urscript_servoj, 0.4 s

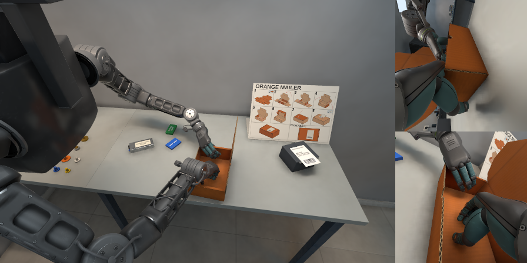R joints 49 17 -82 84 46 -44 14, 473 101 867, -5 4 -100, 54 84 1, 29, tips 15 23 124, 21 68 126, 4 67 125, -12 69 121. L joints -6 41 -14 99 90 -36 -113, 507 249 881, 69 -9 -71, -4 99 -17, 38, tips 14 -23 123, 22 -76 125, 4 -78 125, -12 -79 122. Torso joints 464. Base. Camera 505 -424 1607, -9 75 -66, 99 10 -2
servoj([0.8480, 0.2913, -1.4264, 1.4696, 0.8057, -0.7736, 0.2446]) # right
rq_move(177) # right
set_thumb([0.015, 0.023, 0.124]) # right
set_index([0.021, 0.068, 0.126]) # right
set_middle([0.004, 0.067, 0.125]) # right
set_ring([-0.012, 0.069, 0.121]) # right
servoj([-0.1076, 0.7159, -0.2504, 1.7355, 1.5667, -0.6309, -1.9666]) # left
rq_move(154) # left
set_thumb([0.014, -0.023, 0.123]) # left
set_index([0.022, -0.076, 0.125]) # left
set_middle([0.004, -0.078, 0.125]) # left
set_ring([-0.012, -0.079, 0.122]) # left
set_torso([0.464])
set_base([0.000, 0.000, 0.0000])

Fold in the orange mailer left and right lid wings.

servoj([0.8423, 0.2931, -1.4329, 1.4572, 0.8104, -0.7725, 0.2378]) # right
rq_move(176) # right
set_thumb([0.014, 0.026, 0.124]) # right
set_index([0.021, 0.069, 0.125]) # right
set_middle([0.003, 0.072, 0.127]) # right
servoj([0.0125, 0.8386, -0.2693, 1.8254, 1.5325, -0.8045, -1.6183]) # left
rq_move(145) # left
set_thumb([0.015, -0.020, 0.124]) # left
set_index([0.021, -0.075, 0.126]) # left
set_middle([0.004, -0.076, 0.125]) # left
set_ring([-0.012, -0.076, 0.122]) # left
set_base([0.000, 0.000, -0.0002])
